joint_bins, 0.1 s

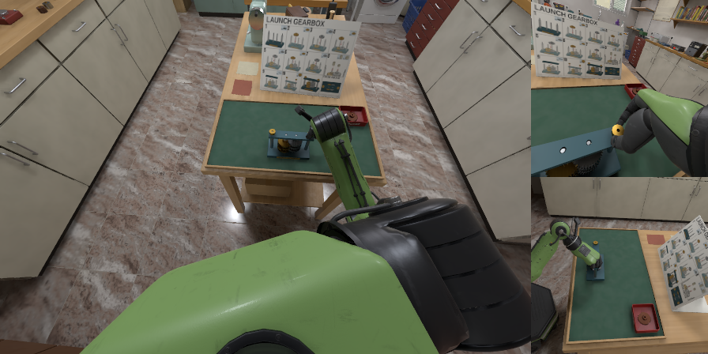R joints 7 26 126 -101 70, 483 -306 126, 27 16 -95, 51 -86 0, 8, tips 15 31 124, 15 64 125, 7 43 65, -10 41 57. Torso joints 685. Base. Camera 110 -19 639, 43 -13 -89, -29 -96 0

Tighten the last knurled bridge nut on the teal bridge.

122 130 130 135 153 0 127 126 129 128 131 129 128 128 129 128 128 128 128 128 128 128
